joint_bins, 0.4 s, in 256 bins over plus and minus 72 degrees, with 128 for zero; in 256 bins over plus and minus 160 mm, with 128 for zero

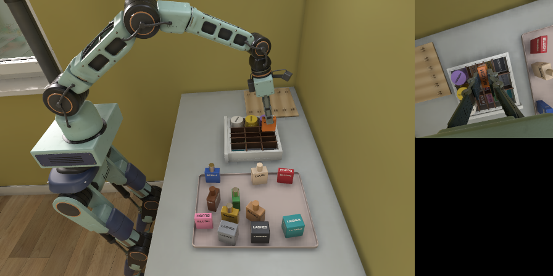R joints -2 49 15 72 -17 51 21, 680 108 961, 17 -1 -99, -1 -100 0, 19. Torso joints 397. Base. Camera 548 -723 1589, -10 75 -65, 99 4 -10

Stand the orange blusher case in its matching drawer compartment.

127 129 128 127 128 128 128 29 128 128 128 128
